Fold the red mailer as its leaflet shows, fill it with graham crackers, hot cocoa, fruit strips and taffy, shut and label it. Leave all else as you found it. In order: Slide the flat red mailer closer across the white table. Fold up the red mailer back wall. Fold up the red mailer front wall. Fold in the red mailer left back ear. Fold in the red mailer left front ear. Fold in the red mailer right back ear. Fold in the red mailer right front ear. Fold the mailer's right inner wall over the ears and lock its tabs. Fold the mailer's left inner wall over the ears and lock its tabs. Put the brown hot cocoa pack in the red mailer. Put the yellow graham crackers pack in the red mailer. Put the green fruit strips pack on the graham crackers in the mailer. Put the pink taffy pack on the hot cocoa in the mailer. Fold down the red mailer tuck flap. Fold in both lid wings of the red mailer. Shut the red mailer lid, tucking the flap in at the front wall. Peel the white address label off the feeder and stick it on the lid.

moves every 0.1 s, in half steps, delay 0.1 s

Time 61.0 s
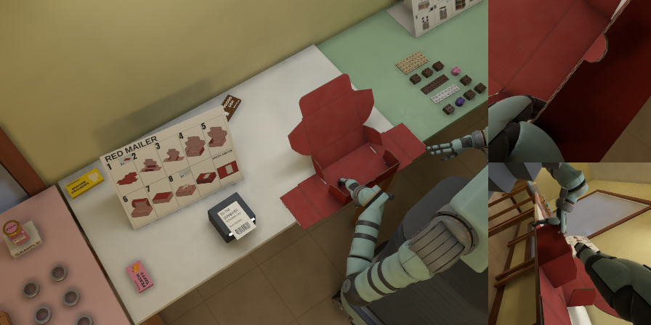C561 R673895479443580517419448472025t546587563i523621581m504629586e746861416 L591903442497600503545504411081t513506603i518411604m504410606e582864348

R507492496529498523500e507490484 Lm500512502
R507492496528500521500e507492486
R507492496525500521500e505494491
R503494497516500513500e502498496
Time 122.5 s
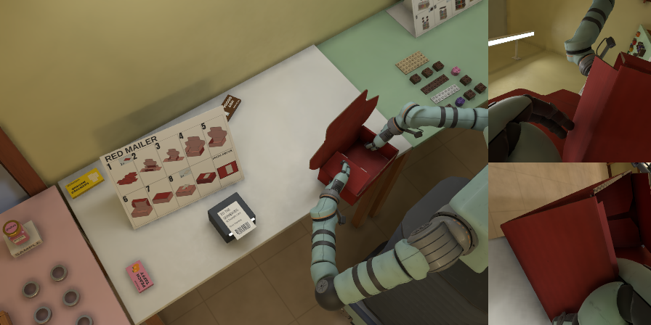C561 R616901493475588540428511431004t510532605i518548602m504549602e713854485 L580885453503568573447563443062t510500604i518426605m503426605e558844342

L505518512475500523500
L502512509485500513500
L501504504
hold
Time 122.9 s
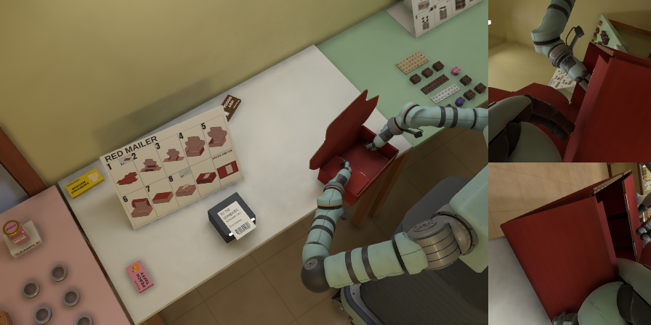C561 R616901493475588540428511431004t510532605i518548602m504550602e713854485 L580888454492579561438544434058t510499604i517428605m503428605e549833350

Lt503493501i500501500m500499500
L503502503498500501500t503495500i500499500
L501512504488500510500t503496500m500498500
L498522504478502518500t503493500i500501500m500500499
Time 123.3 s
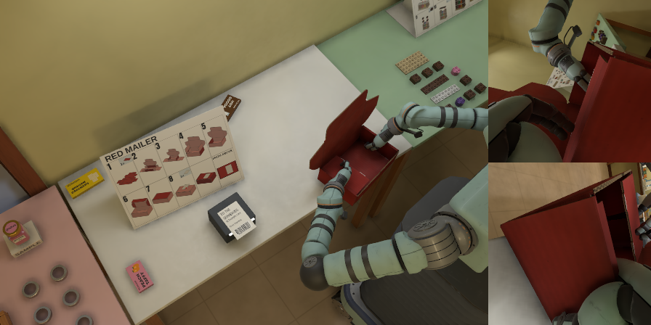C561 R616901493475588540428511431004t510532605i518548602m504550602e713854485 L580889454491580560438542434058t510498604i517427605m503428605e549832351

L497524503475502520500t502492501i501503500m500501500
L497522500478500521500t501491500i501505500m500503500
L497516500481500518500i501505500m500503500
L500510500483500514500i500505500m500503500
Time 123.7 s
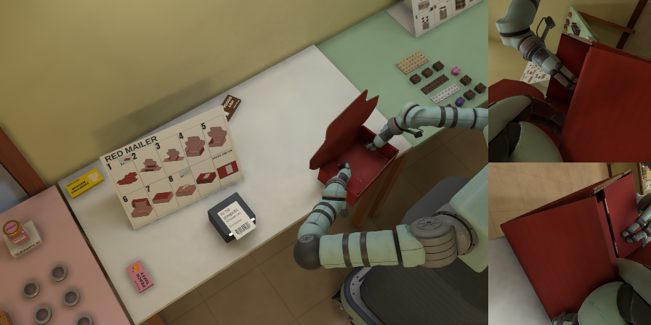C561 R616901493475588540428511431004t511533605i518548602m504550602e713855485 L579894454479586547433522429053t511494604i517428605m503428605e544822363

L500508500485500510500t500493500i500506500m500504500
L500508500486500509500t500492500i500506500m500504500
L500506500489500509500t501490500i500506500m500504500
L499506498491500508500t501489499i500506499m500504499
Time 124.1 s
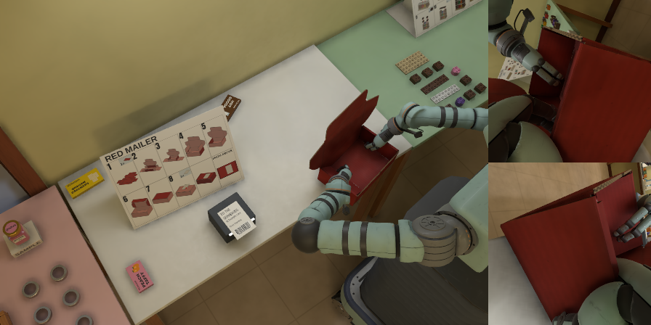C561 R616901493475588540428511431004t511533605i518548602m504550602e713855485 L579896454471588538431508428045t511490604i517434605m503433605e543815372

L497506497494500505500t501487498i500506499m500504499
L497504497495500504500t502486498i500507499m500504499
L499502498495500504500t502486498i500508499m500504500
L499502498495500504500t503486498i500509499m500504500
